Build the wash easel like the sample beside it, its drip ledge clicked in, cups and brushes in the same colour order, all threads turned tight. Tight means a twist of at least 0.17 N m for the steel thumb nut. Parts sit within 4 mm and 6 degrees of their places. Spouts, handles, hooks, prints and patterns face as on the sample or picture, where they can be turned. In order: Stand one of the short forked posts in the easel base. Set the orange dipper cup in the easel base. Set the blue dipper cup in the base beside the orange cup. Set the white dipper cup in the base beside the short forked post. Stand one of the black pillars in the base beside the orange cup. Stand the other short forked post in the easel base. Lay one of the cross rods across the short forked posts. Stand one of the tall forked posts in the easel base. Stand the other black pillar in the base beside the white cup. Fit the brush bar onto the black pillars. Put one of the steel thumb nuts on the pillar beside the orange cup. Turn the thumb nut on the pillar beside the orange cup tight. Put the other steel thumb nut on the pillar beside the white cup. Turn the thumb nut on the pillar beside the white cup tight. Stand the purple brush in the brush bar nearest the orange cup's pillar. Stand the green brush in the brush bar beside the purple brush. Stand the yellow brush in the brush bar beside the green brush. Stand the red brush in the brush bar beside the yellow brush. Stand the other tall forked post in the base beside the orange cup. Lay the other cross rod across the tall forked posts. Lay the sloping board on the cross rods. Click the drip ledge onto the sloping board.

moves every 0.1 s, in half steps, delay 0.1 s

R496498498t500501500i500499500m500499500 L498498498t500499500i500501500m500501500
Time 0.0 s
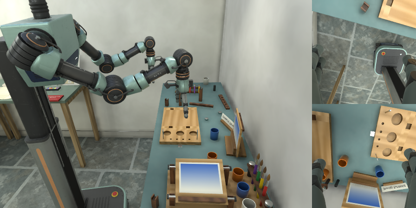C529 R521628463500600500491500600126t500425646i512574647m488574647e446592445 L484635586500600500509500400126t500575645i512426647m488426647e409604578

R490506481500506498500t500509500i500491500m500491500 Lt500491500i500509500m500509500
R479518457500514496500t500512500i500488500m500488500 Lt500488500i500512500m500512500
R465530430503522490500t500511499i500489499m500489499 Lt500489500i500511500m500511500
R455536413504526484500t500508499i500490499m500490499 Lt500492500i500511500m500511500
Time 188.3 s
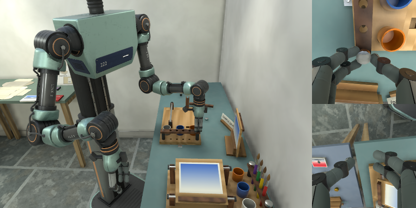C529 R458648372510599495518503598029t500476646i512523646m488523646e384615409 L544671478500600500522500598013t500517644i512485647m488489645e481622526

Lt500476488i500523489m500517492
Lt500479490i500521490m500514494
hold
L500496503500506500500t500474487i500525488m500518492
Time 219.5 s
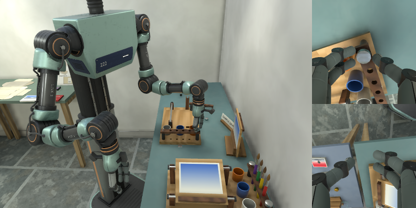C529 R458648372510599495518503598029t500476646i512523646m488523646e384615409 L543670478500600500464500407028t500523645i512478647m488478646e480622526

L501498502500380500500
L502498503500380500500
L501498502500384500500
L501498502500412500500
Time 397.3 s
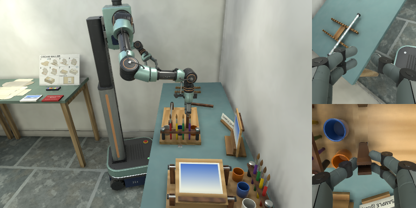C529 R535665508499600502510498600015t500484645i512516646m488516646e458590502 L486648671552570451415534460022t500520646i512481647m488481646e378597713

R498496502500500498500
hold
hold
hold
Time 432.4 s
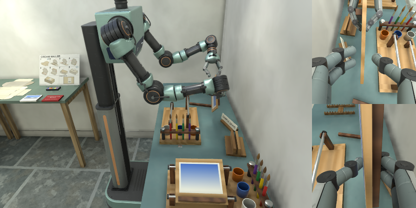C529 R574641516514561578599497485001t500493645i512511646m488511646e487614479 L579623548490567426401499512026t500522645i512479647m488479646e509609599

hold
L495512486498498500500
L493526473496496500500
L492534463
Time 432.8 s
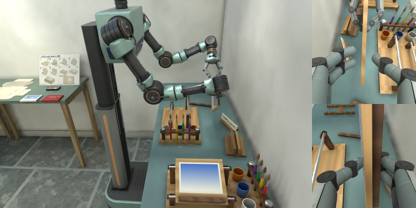C529 R574641516514561578599498485001t500493645i512511646m488511646e487614479 L579624548491566426401499511026t500522645i512479647m488479646e508610599

L494532460
L494532460
L494532462
L492532463
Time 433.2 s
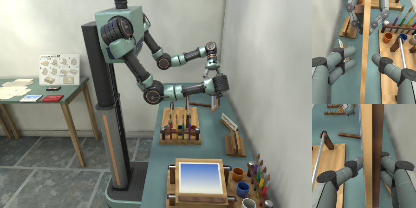C529 R574641516514561578599498485001t500493645i512511646m488511646e487614479 L578632539492565425400499510026t500522645i512479647m488479646e505611593

L493528467
L494516478
L497504492
hold
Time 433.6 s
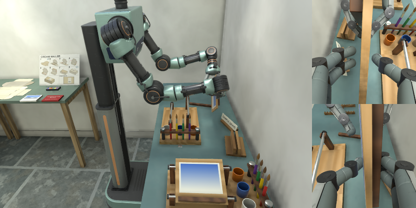C529 R574641516514561578599498485001t500493645i512511646m488511646e487614479 L577637533492565425400499510026t500522645i512479647m488479646e503612588

hold
hold
hold
Lt500496500i500505500m500504500
hold
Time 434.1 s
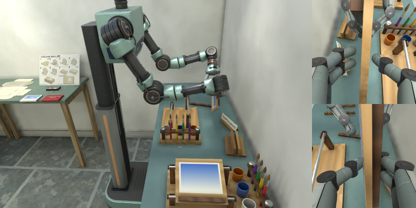C529 R574641516514561578599498485001t500493645i512511646m488511646e487614479 L577637533492566425400499510026t500522645i512479647m488479646e503612588

Lt500496500i500505500m500504500
Lt500496500i500505500m500504500
Lt500496500i500505500m500504500
Lt500496500i500505500m500504500
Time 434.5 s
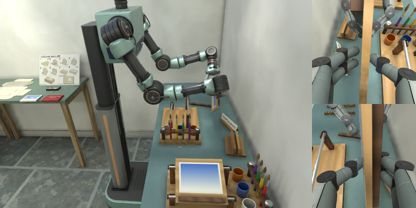C529 R574641516514561578599498485001t500493645i512511646m488511646e487614479 L577637533492566425400499510015t500516645i512485647m488484646e503612588

Lt500496500i500505500m500504500
Lt500496500i500505500m500504500
Lt500496500i500505500m500504500
Lt500501500i500501499m500504500
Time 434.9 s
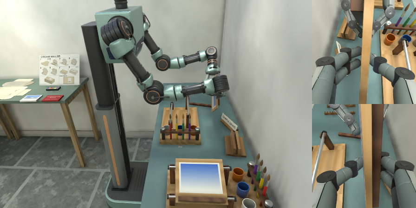C529 R574641516514561578599498485001t500493645i512511646m488511646e487614479 L577637533492566425400499510006t500512645i512490647m488489646e503612588

Lt500501500i500500499m500505500
Lt500493497i500506497m500503498
Lt500480491i500516494m500511495
Lt500470482i500524488m500520489
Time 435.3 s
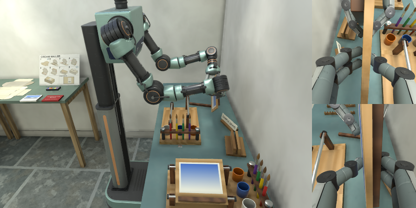C529 R574641516514561578599498485001t500493645i512511646m488511646e487614479 L577637533492566425400499510004t500512645i512491646m488491646e503612588

Lt500469480i500526486m500523487
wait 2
Rt500515492i500487494m500487494 Lt500471481
Rt500499500i500499500m500499500 Li500527485
Rt500499500i500501500m500501500
